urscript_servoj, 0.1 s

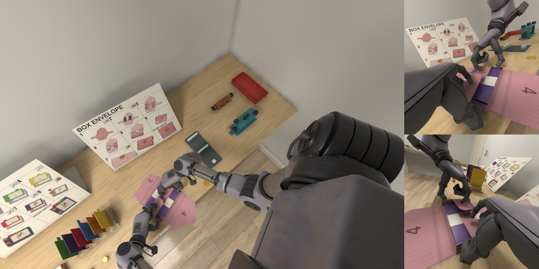R joints -2 -8 73 46 -57 -60, 362 -48 824, -15 37 -92, 73 67 15, 37, tips 16 11 114, 24 82 116, 5 43 74, -11 40 66, -27 38 59. L joints 0 -2 70 56 -60 -67, 364 75 825, -14 -41 -90, -67 71 -22, 36, tips 16 -11 115, 24 -82 116, 5 -43 74, -11 -40 66, -27 -38 59. Torso joints 760. Base. Camera 188 -50 1768, 18 -33 -93, -87 -49 0
servoj([-0.0350, -0.1311, 1.2666, 0.8110, -0.9997, -1.0435]) # right
rq_move(158) # right
set_thumb([0.016, 0.011, 0.114]) # right
set_index([0.024, 0.082, 0.116]) # right
set_middle([0.005, 0.043, 0.074]) # right
set_ring([-0.011, 0.040, 0.066]) # right
set_little([-0.027, 0.038, 0.059]) # right
servoj([-0.0007, -0.0406, 1.2186, 0.9845, -1.0551, -1.1702]) # left
rq_move(158) # left
set_thumb([0.016, -0.011, 0.115]) # left
set_index([0.024, -0.082, 0.116]) # left
set_middle([0.005, -0.043, 0.074]) # left
set_ring([-0.011, -0.040, 0.066]) # left
set_little([-0.027, -0.038, 0.059]) # left
set_torso([0.760])
set_base([0.000, 0.000, 0.0000])

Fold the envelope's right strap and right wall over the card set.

servoj([-0.0348, -0.1312, 1.2662, 0.8115, -0.9988, -1.0430]) # right
rq_move(160) # right
set_thumb([0.015, 0.012, 0.114]) # right
set_middle([0.005, 0.043, 0.073]) # right
set_little([-0.027, 0.037, 0.059]) # right
servoj([-0.0015, -0.0413, 1.2180, 0.9848, -1.0538, -1.1706]) # left
rq_move(160) # left
set_base([0.000, 0.000, -0.0001])
